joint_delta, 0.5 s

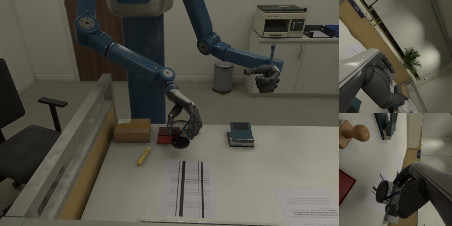R joints 55 -5 -106 63 -10 -44 32, 755 271 869, 75 -19 -63, 24 97 0, 73, tips 21 19 177, 29 113 178, 6 113 178, -18 108 172, -39 111 155. L joints -1 19 45 77 107 -75 0, 600 577 1072, 41 -91 6, -91 -41 -1, 27, tips 23 -33 154, 24 -100 156, 9 -61 105, -14 -57 94, -30 -55 85. Torso joints 615. Camera 1732 281 1546, -86 -5 -51, -5 100 -2

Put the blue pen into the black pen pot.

R368471635423373394496485t500514499i500493499m500496499r500499500l500500500 L470475545542497550511499t500500500m500500500r500500499l500500500
